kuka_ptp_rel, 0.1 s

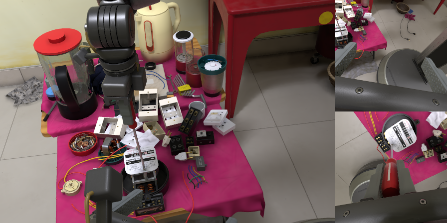R joints 17 20 -12 71 -77 -67 -85, 446 -308 284, 0 0 -100, -23 -97 0, 20. L joints 59 28 -103 84 -37 32 -154, 369 45 428, -45 -74 -49, -87 50 5, 110. Torso joints 773. Camera 371 296 808, -1 -75 -66, -99 8 -9

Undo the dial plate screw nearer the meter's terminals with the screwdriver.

R: PTP_REL {A1 0.25, A2 0.32, A3 -0.91, A4 0.02, A5 -0.02, A6 0.60, A7 -1.75}
R: GRIP(0.0)
